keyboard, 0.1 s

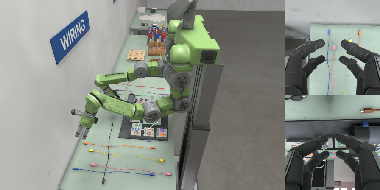R -188 993 1221, 47 88 -4, 9 0 100, 14, tips 18 -15 146, 18 15 147, -18 15 147, -18 -15 147. L -323 805 756, -40 91 3, 8 0 100, 29, tips 18 23 147, 18 -23 147, -18 -23 147, -18 23 147. Base. Camera 1925, 0 59 81, 100 0 0

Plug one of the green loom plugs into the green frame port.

R> a17 f2 w19 j4
